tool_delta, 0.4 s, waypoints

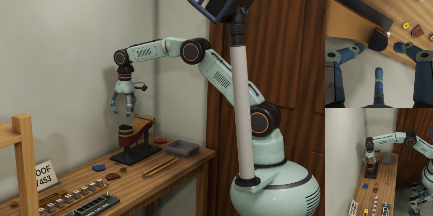R -168 585 1913, -1 100 0, -63 0 -78, 64, tips 0 -40 147, 35 20 146, -35 20 146. Camera 827, 0 29 96, 100 0 0

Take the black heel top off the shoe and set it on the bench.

R496506504500501496501t500500499i500500500m500500500
